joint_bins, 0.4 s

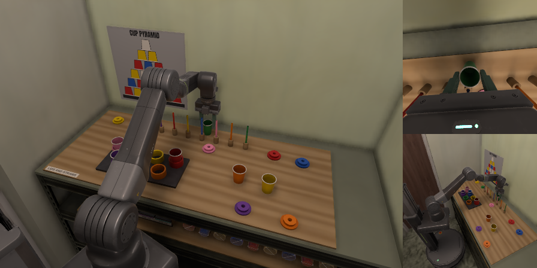R joints -19 70 34 0 75 2, 767 175 68, 0 0 -100, 29 -96 0, 48. Torso joints 475. Base. Camera -145 -439 826, 65 47 -60, 58 -82 -1

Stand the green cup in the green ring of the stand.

128 118 122 128 145 128 101 128 128 128 128
